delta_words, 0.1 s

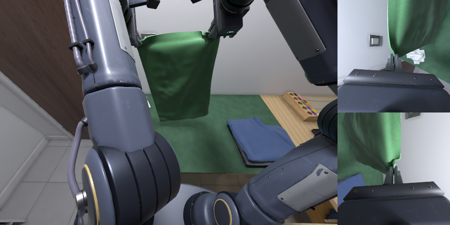R 139 128 451, -1 69 72, -10 -72 69, 4. L -103 154 455, 11 69 72, 6 71 -70, 3. Base. Head 0 49. Camera 1462, 0 75 66, 100 0 0

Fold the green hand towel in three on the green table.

R down 4 away 5 cw 4 tipleft 3 close 2 L left 4 up 15 away 6 ccw 1 tipleft 6 close 2 B500500500
